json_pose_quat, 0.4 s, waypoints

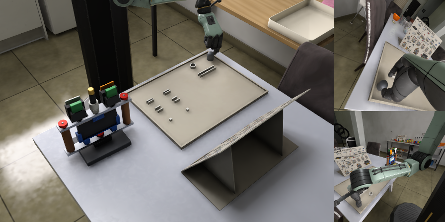R 116 530 836, -3 -2 -100, 93 38 -4, 26, tips 20 25 149, 20 87 150, 8 52 89, -14 48 79. Base. Camera 1455 265 1778, -70 3 -71, 4 100 1
{"arm": {"position": [0.116, 0.530, 0.836], "rotation": [0.009, -0.558, -0.829, 0.017], "gripper": 0.026, "thumb": [0.020, 0.025, 0.149], "index": [0.020, 0.087, 0.150], "middle": [0.008, 0.052, 0.089], "ring": [-0.014, 0.048, 0.079]}, "base": [0.000, 0.000, 0.000]}

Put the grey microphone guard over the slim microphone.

{"arm": {"position": [0.118, 0.529, 0.797], "rotation": [0.011, -0.558, -0.830, 0.013], "gripper": 0.025, "middle": [0.008, 0.053, 0.090], "ring": [-0.014, 0.048, 0.080]}}
